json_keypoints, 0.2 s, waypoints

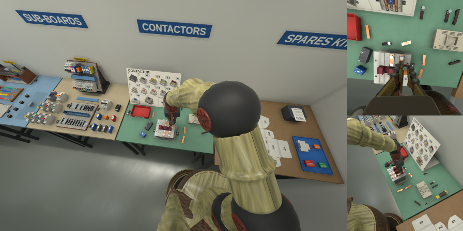R 369 391 136, 0 0 -100, 44 -90 0, 9. Camera 34 224 933, 43 20 -88, 43 -90 0
{"arm": {"points": [368.8, 391.9, 256.4, 362.4, 404.4, 136.4, 375.3, 378.3, 136.5]}}

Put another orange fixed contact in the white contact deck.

{"arm": {"points": [368.1, 444.7, 261.1, 362.7, 457.5, 141.2, 372.3, 432.3, 141.1]}}
